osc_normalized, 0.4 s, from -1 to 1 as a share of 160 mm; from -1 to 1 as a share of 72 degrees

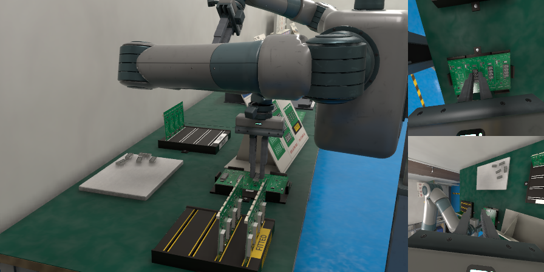R 510 -201 367, -2 71 -71, 1 -71 -71, 30. L 305 -51 52, 0 2 -100, 98 18 0, 15. Base. Camera -68 1005 516, 44 -85 -30, -89 -46 1

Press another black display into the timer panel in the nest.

[0.000, 0.003, 0.000, 0.000, 0.000, 0.000, 0.54, 0.004, -0.011, -0.033, 0.000, 0.000, 0.000, 1.00, 0.000, 0.000, 0.000]
